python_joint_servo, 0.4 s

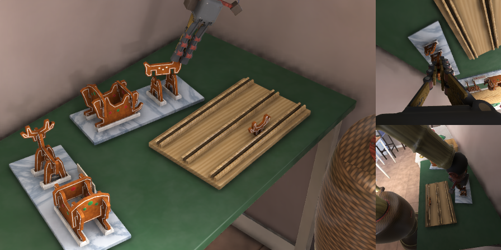R joints 4 14 27 96 34 35 -82, 642 53 154, 23 31 -92, -79 61 1, 6. Torso joints 194. Camera -186 1104 997, 47 -62 -63, -78 -63 4
arm.servo_j([0.062, 0.237, 0.475, 1.672, 0.594, 0.615, -1.439])
arm.gripper.move(0.006)
torso.move(0.194)

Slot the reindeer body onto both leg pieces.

arm.servo_j([0.115, 0.344, 0.457, 1.529, 0.563, 0.794, -1.722])
arm.gripper.move(0.007)
